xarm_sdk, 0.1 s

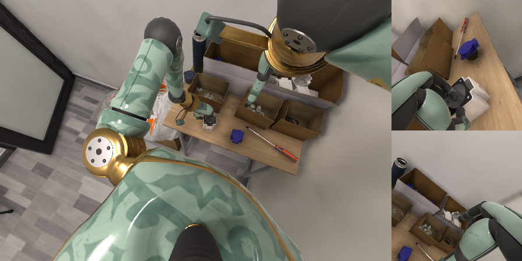R 324 45 434, 0 0 -100, 100 0 0, 61, tips 13 -10 103, 13 89 104, 5 37 63. L 360 175 49, 1 0 -100, -66 75 -1, 5, tips 15 -27 90, 15 -52 91, 5 -37 62. Camera 102 35 667, 29 21 -93, 58 -81 0
right.set_servo_cartesian([324.4, 44.7, 434.4, -179.9, 0.1, 90.0])
right.set_gripper_position(642)
right.move_thumb(12.8, -10.5, 103.3)
right.move_index(13.1, 89.0, 103.9)
right.move_middle(5.4, 37.1, 63.0)
left.set_servo_cartesian([359.6, 175.3, 48.7, -179.7, 0.3, -138.7])
left.set_gripper_position(49)
left.move_thumb(14.5, -26.9, 90.2)
left.move_index(15.4, -51.8, 91.0)
left.move_middle(5.4, -36.6, 61.8)

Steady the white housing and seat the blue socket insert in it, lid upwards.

right.set_servo_cartesian([325.7, 44.8, 427.5, -179.9, 0.1, 90.0])
right.set_gripper_position(599)
right.move_thumb(12.7, -6.5, 104.3)
right.move_index(13.1, 85.0, 104.9)
right.move_middle(5.5, 36.9, 62.5)
left.set_servo_cartesian([359.4, 175.3, 56.4, -179.7, 0.2, -138.2])
left.set_gripper_position(43)
left.move_thumb(14.6, -26.9, 90.2)
left.move_index(15.4, -51.8, 90.9)
left.move_middle(5.5, -36.6, 61.9)
